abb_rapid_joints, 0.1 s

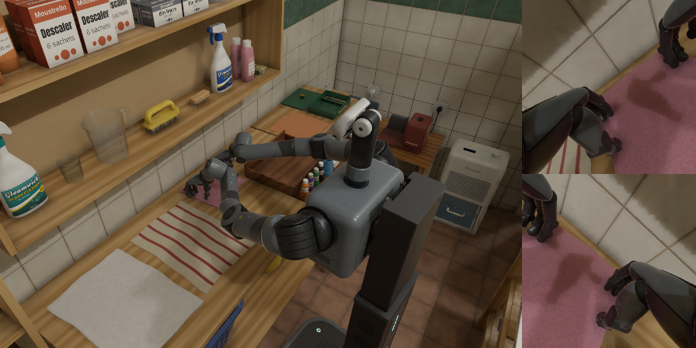R joints 61 32 -66 52 55 -41 31, 776 -174 839, 1 0 -100, 98 18 1, 42, tips 17 18 123, 26 76 125, 6 76 124, -13 40 67. L joints 60 5 -54 43 18 -61 65, 741 4 840, 0 1 -100, -98 -18 -1, 42, tips 17 -17 124, 26 -76 125, 6 -76 125, -15 -77 121. Torso joints 665. Base. Camera -297 793 1969, 51 -59 -62, -76 -65 0
T_ROB_R: MoveAbsJ [61.0,31.7,-66.4,51.8,55.0,-41.0,30.5], vmax, fine, tool0;
T_ROB_R: g_MoveTo 41.7;
T_ROB_R: Set_thumb [17.0,17.7,123.3];
T_ROB_R: Set_index [26.2,76.0,124.8];
T_ROB_R: Set_middle [5.6,75.8,124.3];
T_ROB_R: Set_ring [-13.1,40.2,67.3];
T_ROB_L: MoveAbsJ [59.8,5.1,-54.1,42.8,18.3,-61.1,64.8], vmax, fine, tool0;
T_ROB_L: g_MoveTo 42.2;
T_ROB_L: Set_thumb [17.1,-17.3,123.9];
T_ROB_L: Set_index [26.2,-76.0,124.8];
T_ROB_L: Set_middle [5.6,-76.1,124.8];
T_ROB_L: Set_ring [-15.2,-76.6,121.1];
Set_torso [664.6];
Set_base [0.0,0.0,0.0];

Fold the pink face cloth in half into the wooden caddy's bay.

T_ROB_R: MoveAbsJ [61.1,31.2,-66.5,50.9,55.2,-40.7,30.1], vmax, fine, tool0;
T_ROB_R: g_MoveTo 41.3;
T_ROB_R: Set_thumb [17.2,17.9,123.3];
T_ROB_R: Set_index [26.1,76.1,125.1];
T_ROB_R: Set_middle [5.6,76.2,124.2];
T_ROB_R: Set_ring [-13.1,40.2,67.4];
T_ROB_L: MoveAbsJ [60.1,4.7,-54.3,41.5,18.4,-60.4,64.7], vmax, fine, tool0;
T_ROB_L: g_MoveTo 42.3;
T_ROB_L: Set_thumb [17.1,-17.0,123.6];
T_ROB_L: Set_index [26.1,-75.6,125.1];
T_ROB_L: Set_middle [5.6,-75.6,124.4];
T_ROB_L: Set_ring [-15.6,-77.1,121.1];
